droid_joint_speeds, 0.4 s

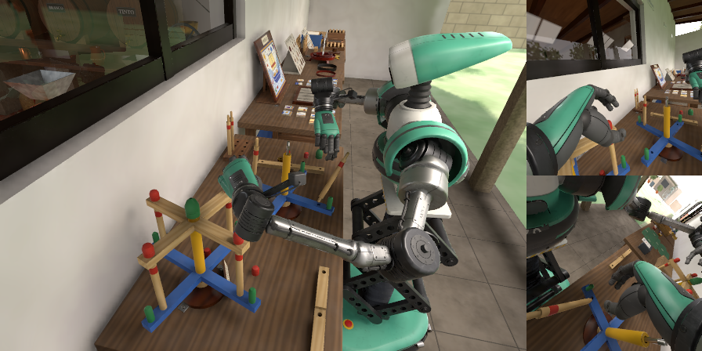R joints 84 28 -61 121 103 -79 -16, 286 58 268, -1 0 -100, -32 95 1, 30, tips 15 24 124, 24 70 125, 6 70 125, -10 41 61, -22 40 56. L joints 36 71 -1 77 142 -84 -33, 467 385 355, -1 -76 -65, -68 48 -56, 46, tips 15 -17 124, 24 -77 126, 6 -78 125, -10 -40 66, -22 -39 59. Torso joints 249. Base. Camera 317 978 774, 17 -81 -56, -98 -22 2

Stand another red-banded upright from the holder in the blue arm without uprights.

[0.12, 0.29, 0.10, -0.11, 0.11, -0.05, 0.53, 0.65, 0.000, 0.000, 0.000, 0.000, 0.000, 0.000, 0.003, 0.002, 0.000, 0.000, 0.002, 0.005, 0.000, -0.001, 0.006, 0.00, 0.00, -0.01, 0.00, 0.00, 0.00, 0.00, 0.53, 0.000, 0.000, 0.000, 0.000, 0.000, 0.000, 0.000, 0.000, 0.000, 0.000, 0.000, 0.000, 0.000, 0.000, 0.000, 0.003, 0.000, 0.000, 0.000]
